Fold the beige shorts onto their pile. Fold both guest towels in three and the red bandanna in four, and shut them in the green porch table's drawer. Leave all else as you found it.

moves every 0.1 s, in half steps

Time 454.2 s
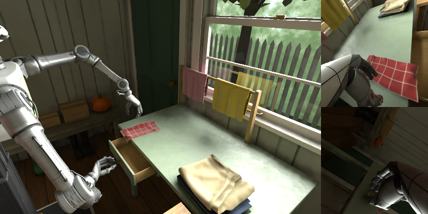C527 R419718483584510554446500584019t516533635i525568636m507568636r488569632e413652377 L445674559478597494405479522049t513482634i525416635m507416636r488415632e363570582

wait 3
Ri500501500m500501500
Rt499497500i500504500m500504500r500504500
R498496499
hold
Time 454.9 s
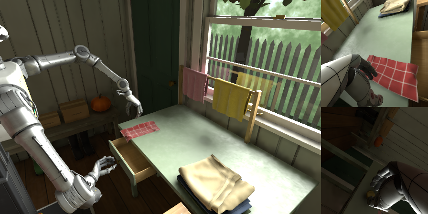C527 R419718483584510554446500584027t515529635i525572636m507572636r488573632e413651377 L445674559478597494405479522049t513482634i525416635m507416636r488415632e363570582

hold
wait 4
Rt499496500i500504500m500504500r500503500
hold
hold
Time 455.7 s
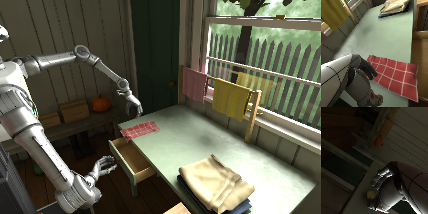C527 R420718483584510554446500584034t514526635i525576636m507576636r488576632e413651377 L445674559478597494405479522049t513482634i525416635m507416636r488415632e363570582

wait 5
Rt499496499i500503499m500503499r500504500
R500496500m500504499
Ri500503500
Rt500499500
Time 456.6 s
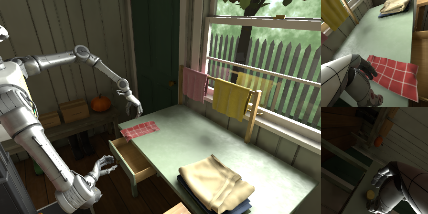C527 R420718483584510554446500584044t514521634i525581635m507581635r488581632e413651377 L445674559478597494405479522049t513482634i525416635m507416636r488415632e363570582

hold
hold
R503498503
R506498505r500501500
R509498508
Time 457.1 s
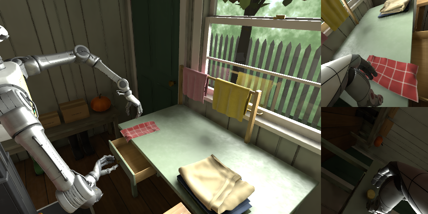C527 R421718484584510554446500584044t514521634i525581635m507581635r488581632e414651377 L444674559478597494405479522049t513482634i525416635m507416636r488415632e363570582

R511498509
R514498509
R512498507t500499500i500501500m500501500
R510498506
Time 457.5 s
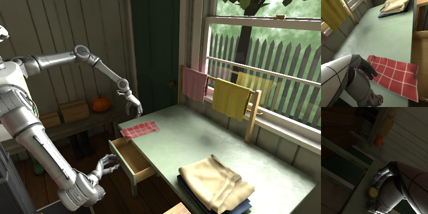C527 R423718485584510554446500584044t514521634i525581635m507581635r488582632e415651379 L445674559478597494405479522049t513482634i525416635m507416636r488415632e363570582

R506498505
R503498503
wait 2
Rr500499500
Rt501504500i500496500m500497500r500497500
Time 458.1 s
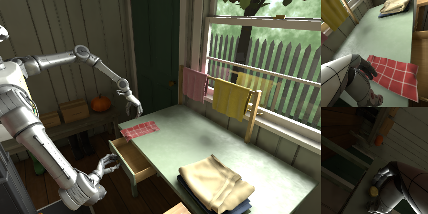C527 R425718486584510554446500584046t514520634i525582635m507582635r488582632e416650379 L445674559478597494405479522049t513482634i525416635m507416636r488415632e363570582

Rt500505500i500497500m500499500
Rt501516497i499492498m500496499
Rt500501500i500499500m500498500r500499500
Rt500500501i500497501m500496501r500496500
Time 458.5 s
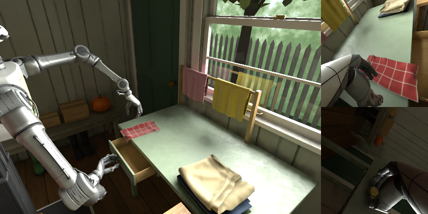C527 R425718486584510554446500584031t515530633i524575634m507578634r488579632e416650379 L445674559478597494405479522049t513482634i525416635m507416636r488415632e363570582

Rt499495501m500497501
Rt500502500i500499500m500499500
Rt501512498i500494498m500497499r500496500
Rt500502500i500496500m500496500
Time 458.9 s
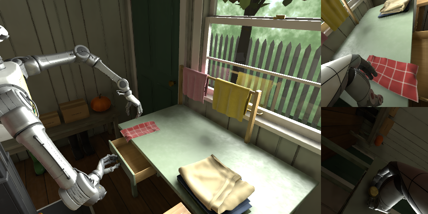C527 R425718486584510554446500584028t515530634i524573635m507575635r488574632e416650379 L445674559478597494405479522049t513482634i525416635m507416636r488415632e363570582

Rt500501500m500495500r500496500
Rt500501500i500501500m500501500r500497500
Rt501515497i499493498m500497499r500499500
Rt502525492i499487496m500494498r500497500
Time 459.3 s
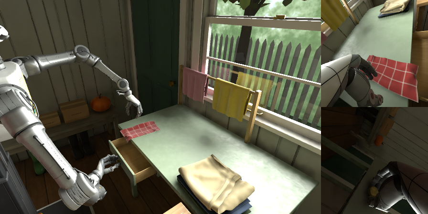C527 R425718486584510554446500584024t516532634i524571635m507572635r488570632e416650379 L445674559478597494405479522049t513482634i525416635m507416636r488415632e363570582

Rt502524492
Rt504534485i498481493m499492497
Rt503531486i498482493r500499500
Rt503531486i498482493m500495498r500497500
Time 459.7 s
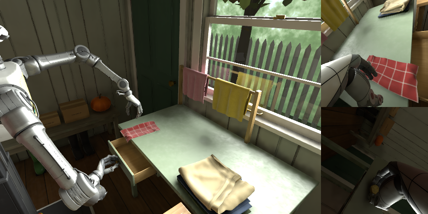C527 R425718486584510554446500584012t517538632i525567634m506565633r488568631e416650379 L445674559478597494405479522049t513482634i525416635m507416636r488415632e363570582

Rt502529487i498483494m500496499r500496500
Rt502527489i498485495m500498500
Rt503532485i497482493m500496499
Rt503534483i497481492m500496498r500499500
Rt503536483i497478492m500493498r500498500
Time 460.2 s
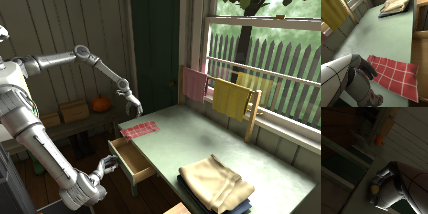C527 R425718486584510554446500584011t517538633i525566634m506564633r488565631e416650379 L445674559478597494405479522049t513482634i525416635m507416636r488415632e363569582

Rt503536482m500494498
Rt503536482
Rt503536482
Rt503536482
Rt503536482
Rt503536482
Rt503536482i494480491
Rt503536482
